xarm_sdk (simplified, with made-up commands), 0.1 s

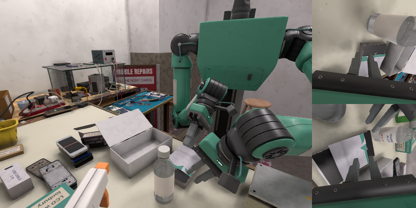R 494 -110 78, 65 -24 -72, 67 -25 70, 22. L 593 -70 52, -15 -56 -82, -23 -79 58, 18. Camera 934 -33 376, -86 -38 -35, -40 92 -2
right.set_servo_cartesian([494.4, -110.5, 77.9, 135.9, 0.2, 69.8])
right.set_gripper_position(173)
left.set_servo_cartesian([593.0, -70.1, 52.3, 144.9, -0.4, -15.8])
left.set_gripper_position(140)

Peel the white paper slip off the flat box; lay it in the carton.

right.set_servo_cartesian([497.0, -107.9, 71.0, 135.9, 0.4, 69.9])
left.set_servo_cartesian([593.1, -70.6, 52.7, 144.9, -0.4, -15.8])
